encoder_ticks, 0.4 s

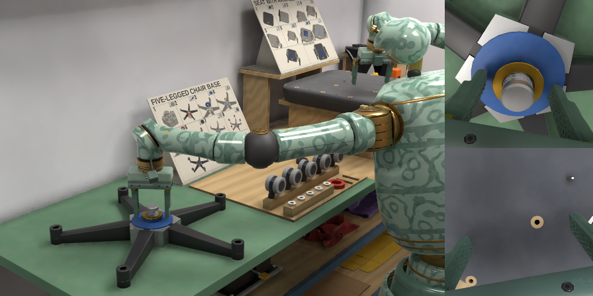R joints 156 62 -114 115 148 -123 132, 477 -330 273, 18 -15 -97, -64 -77 0, 110. L joints 98 72 -80 53 122 -109 -33, 506 656 71, 1 0 -100, 75 66 1, 70. Torso joints 177. Base. Camera -674 1587 758, 67 -67 -32, -71 -70 0
3820,2749,756,3359,3732,647,3545,110,3166,2872,1139,2648,3438,807,1668,70,177,0,0,2048

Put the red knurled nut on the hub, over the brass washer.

3820,2749,756,3359,3732,647,3545,110,3203,2879,1150,2679,3455,739,1709,70,177,0,0,2048
